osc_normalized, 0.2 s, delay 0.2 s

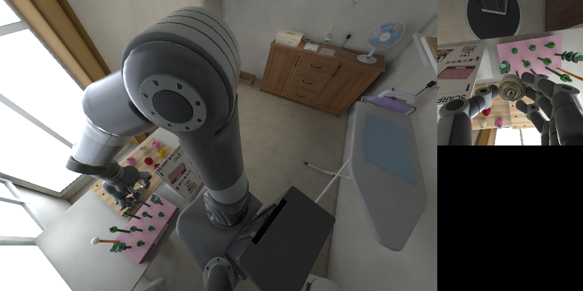R 363 212 1081, 0 1 -100, -8 100 1, 48, tips 0 -34 176, 30 29 178, 0 37 179, -30 23 176. Base. Camera -9 107 1695, 41 -40 -82, -70 -71 0

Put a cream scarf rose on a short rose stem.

[-0.128, 0.020, -0.100, 0.010, 0.004, 0.213, 0.56, 0.000, 0.000, 0.000, 0.000, 0.000, 0.000, 0.000, 0.000, 0.000, 0.000, 0.000, 0.000, 0.000, 0.000, 0.000]
